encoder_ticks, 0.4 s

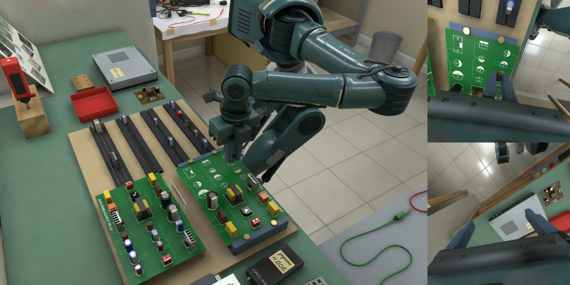R joints 116 55 -97 112 -71 98 -122, 401 -229 218, 0 0 -100, 0 100 0, 110. L joints 92 114 -92 132 -90 90 -52, 234 448 86, 1 -1 -100, -93 -36 0, 13. Torso joints 342. Base. Camera 371 1035 656, -12 -74 -66, -99 15 0
3365,2670,946,3324,1242,3158,659,110,3091,3350,1002,3546,1019,3069,1460,13,342,0,0,2048

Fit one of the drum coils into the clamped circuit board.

3371,2669,939,3324,1244,3155,658,110,3086,3415,973,3513,996,3044,1361,0,342,0,0,2048
